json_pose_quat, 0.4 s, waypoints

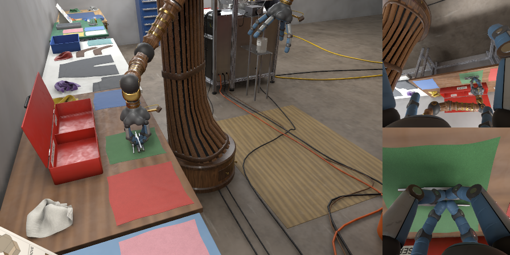R 185 -882 885, 0 1 -100, 4 -100 -1, 10, tips 0 -15 175, 15 -4 175, -3 15 176, -15 4 176. L 561 -263 1240, -29 -18 -94, 94 -22 -25, 195, tips 0 110 179, 146 0 157, 0 -110 179, -146 0 157. Base. Camera 984 -1693 1599, -46 73 -51, 86 51 -3
{"right": {"position": [0.185, -0.882, 0.885], "rotation": [0.003, -1.000, -0.019, 0.000], "gripper": 0.010, "thumb": [0.000, -0.015, 0.175], "index": [0.015, -0.004, 0.175], "middle": [-0.003, 0.015, 0.176], "ring": [-0.015, 0.004, 0.176]}, "left": {"position": [0.561, -0.263, 1.240], "rotation": [0.021, -0.762, -0.624, 0.173], "gripper": 0.195, "thumb": [0.000, 0.110, 0.179], "index": [0.146, 0.000, 0.157], "middle": [0.000, -0.110, 0.179], "ring": [-0.146, 0.000, 0.157]}, "base": [0.000, 0.000, 0.000]}

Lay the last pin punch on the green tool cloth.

{"right": {"position": [0.184, -0.882, 0.884], "gripper": 0.023, "thumb": [0.000, -0.024, 0.178], "index": [0.023, 0.000, 0.178], "middle": [0.000, 0.023, 0.179], "ring": [-0.023, 0.000, 0.179]}, "left": {"position": [0.560, -0.263, 1.241], "index": [0.146, 0.000, 0.158]}}
